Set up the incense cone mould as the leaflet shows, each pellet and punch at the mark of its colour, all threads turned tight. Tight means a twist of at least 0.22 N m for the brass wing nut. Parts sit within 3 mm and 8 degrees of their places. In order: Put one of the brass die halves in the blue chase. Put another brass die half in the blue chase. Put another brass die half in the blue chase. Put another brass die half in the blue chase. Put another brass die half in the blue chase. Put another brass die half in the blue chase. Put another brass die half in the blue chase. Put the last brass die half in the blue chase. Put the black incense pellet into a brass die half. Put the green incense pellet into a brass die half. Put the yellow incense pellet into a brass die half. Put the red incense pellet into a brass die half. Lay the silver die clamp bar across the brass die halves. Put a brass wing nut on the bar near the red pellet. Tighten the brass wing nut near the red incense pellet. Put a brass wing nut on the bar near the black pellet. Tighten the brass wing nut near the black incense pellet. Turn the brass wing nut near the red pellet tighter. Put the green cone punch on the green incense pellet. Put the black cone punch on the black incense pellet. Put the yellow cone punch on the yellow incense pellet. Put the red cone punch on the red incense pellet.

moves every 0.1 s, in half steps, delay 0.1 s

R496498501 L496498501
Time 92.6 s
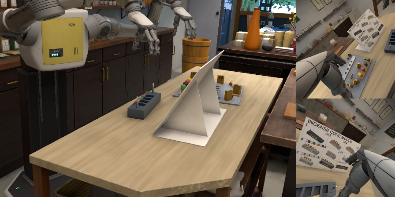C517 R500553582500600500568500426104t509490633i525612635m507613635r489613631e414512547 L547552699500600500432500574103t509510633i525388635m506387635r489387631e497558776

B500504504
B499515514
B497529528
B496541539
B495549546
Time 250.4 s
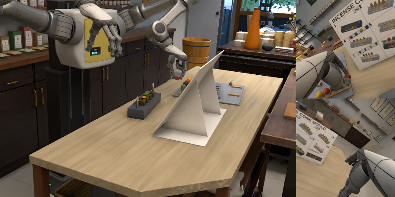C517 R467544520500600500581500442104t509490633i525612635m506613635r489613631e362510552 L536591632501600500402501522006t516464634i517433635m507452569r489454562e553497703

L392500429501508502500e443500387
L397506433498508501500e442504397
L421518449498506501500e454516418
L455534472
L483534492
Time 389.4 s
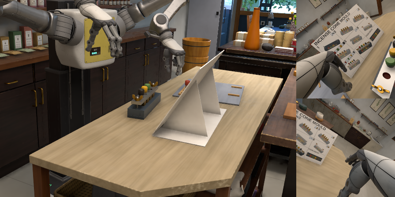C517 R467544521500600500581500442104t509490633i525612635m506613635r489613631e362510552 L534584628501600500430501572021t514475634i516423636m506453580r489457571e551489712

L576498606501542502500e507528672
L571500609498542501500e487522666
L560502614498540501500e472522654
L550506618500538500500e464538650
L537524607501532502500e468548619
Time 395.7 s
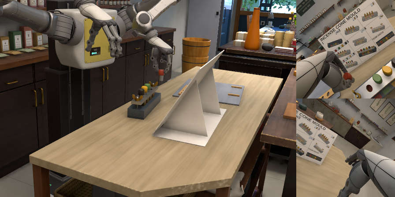C517 R466544520500600500581500442104t509490633i525612635m506613635r489613631e363510552 L516581615500600500407500536010t515468634i516432635m507451568r489453560e544489690

L451532484500490500500t500486496
L481530496t500486496
L497518502t500486496
Lt500486496
Lt500486496
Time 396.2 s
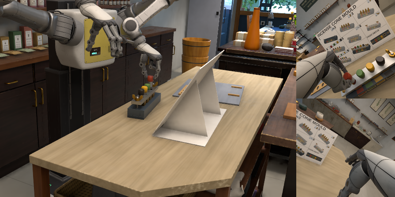C517 R467544521500600500581500442104t509490633i525612635m506613635r489613631e363510552 L507588611500600500404500529010t515468634i516432635m507451568r489453560e535492675

Lt500486496
Lt500486496
Lt500486496
L501498504t500486496
Lt500486496
Lt500486496
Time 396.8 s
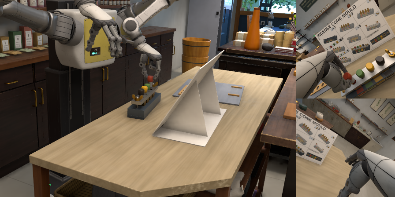C517 R467544520500600500581500442104t509490633i525612635m506613635r489613631e363510552 L507588611500600500404500529010t515468634i516432635m507451568r489453560e536492675

Lt500486496
Lt500486496
Lt499486496
Lt499486496
Lt499486496
Lt499486496
Lt499486496
Lt499486496
L499502506t499486496
L499506506t499486496
L499510506t499486496
L499510506t499486496
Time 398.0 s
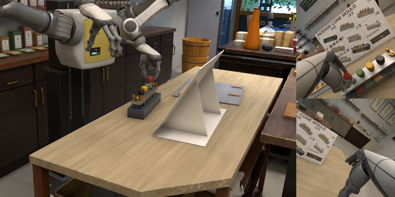C517 R467544521500600500581500442104t509490633i525612635m506613635r489613631e363510552 L507589612500600500404500529010t515468634i516432635m507451568r489453560e536493675

L498510504t499486496
L499510503t499486496
L499510503t499486496
L499510503t499486496
L499510503t499486496
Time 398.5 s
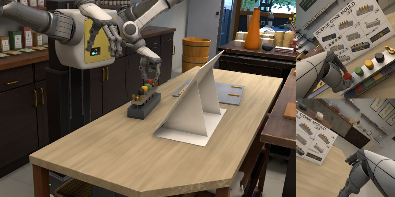C517 R467544521500600500581500442104t509490633i525612635m506613635r489613631e363510552 L507592612500600500404500529010t515468634i516432635m507451568r489453560e536495673

L499510503t499486496
L499508503t499486496
L499504503t499486496
Lt499486496
L499500503t499486496
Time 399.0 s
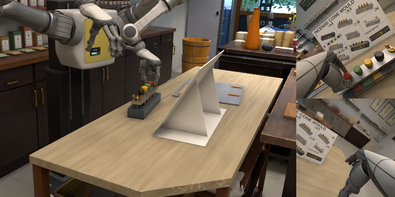C517 R467544521500600500581500442104t509490633i525612635m506613635r489613631e363510552 L507594612500600500404500529010t515468634i516432635m507451568r489453560e537497672

Lt499486496
Lt499490497i502510497
Lt500496499i501503499
Lt500501500i500499500
hold
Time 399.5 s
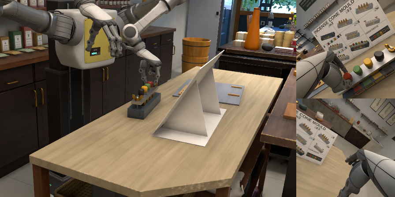C517 R467544521500600500581500442104t509490633i525612635m506613635r489613631e363510552 L507594612500600500404500529011t515469634i517431635m507451568r489453560e537497672

Lt500501500
Lt500501500i500499500
Lt500503500i500497500
Lt499507500i500492500m500501503r500501503
Lt499509500i500490500m500502507r500501506
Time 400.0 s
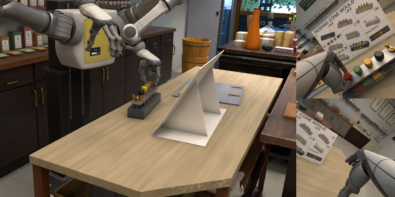C517 R467544521500600500581500442104t509490633i525612635m506613635r489613631e363510552 L507594612500600500404500529016t515472634i516428635m507451568r489453560e537497672

Lt499508500i500491500m500502508r500501506
Lm500501507r500501506
Lm500500505r500502505
L499496503
L499478503m500499502r500501502
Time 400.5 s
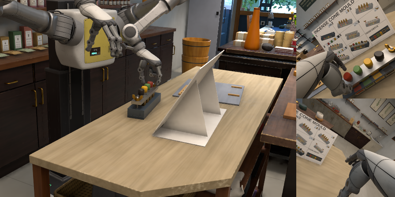C517 R467544521500600500581500442104t509490633i525612635m506613635r489613631e363510552 L507594612500600500404500529029t513481634i516417635m507454579r489456570e537497672

L499456506
L494430509e488450525
L487412513e480438532
L470402524
L452406536
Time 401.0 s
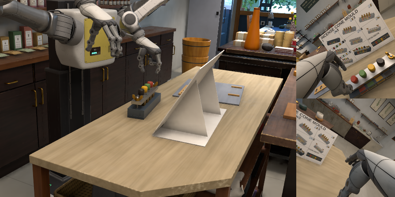C517 R467544521500600500581500442104t509490633i525612635m506613635r489613631e363510552 L505579613500600499404500529030t513481634i516417635m507453580r489457571e534487678

L433428551
L419456562
L417480563
L424492559e449466488
L440498546
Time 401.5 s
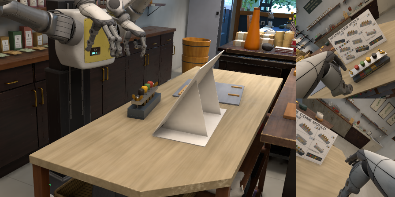C517 R466544521500600500581500442104t509490633i525612635m506613635r489613631e363510552 L487566627501600499404501529030t513481634i516417635m507453580r489457571e525473683

L458500534
L477500520
hold
hold
L499500503
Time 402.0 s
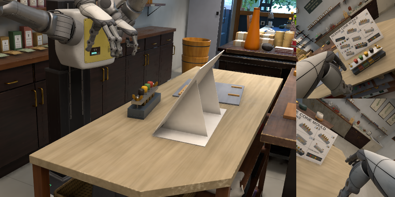C517 R467544521500600500581500442104t509490633i525612635m506613635r489613631e363510552 L479566632500600500404501529030t513481634i516417635m507453580r489457571e518469681

hold
hold
hold
L498500504
hold
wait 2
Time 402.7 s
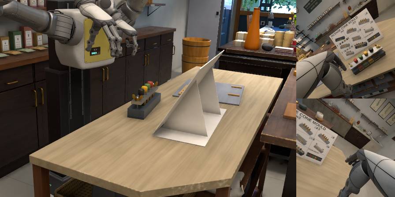C517 R467544521500600500581500442104t509490633i525612635m506613635r489613631e363510552 L479566632500600500404500529030t513481634i516417635m507453580r489457571e517469681

L499498503
hold
hold
hold
hold
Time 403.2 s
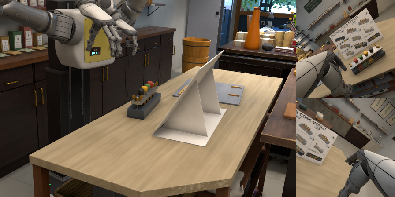C517 R467544521500600500581500442104t509490633i525612635m506613635r489613631e363510552 L479566632500600500404500529030t513481634i516417635m507453580r489457571e517469681

hold
hold
hold
hold
hold
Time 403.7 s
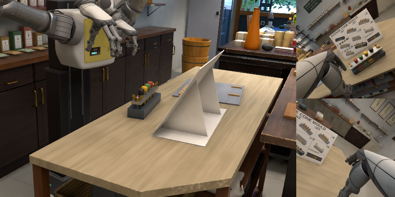C517 R467544521500600500581500442104t509490633i525612635m506613635r489613631e363510552 L479566632500600500404500529030t513481634i516417635m507453580r489457571e517469681

done
